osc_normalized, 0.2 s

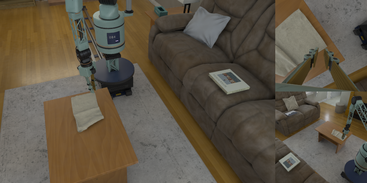R 571 -318 513, 9 7 -99, -71 71 -1, 24. Base. Camera 1946 -478 1688, -69 28 -67, 36 93 1

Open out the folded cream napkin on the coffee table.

[0.000, 0.000, 0.000, 0.000, 0.000, 0.000, 0.72, 0.000, 0.000, 0.000]
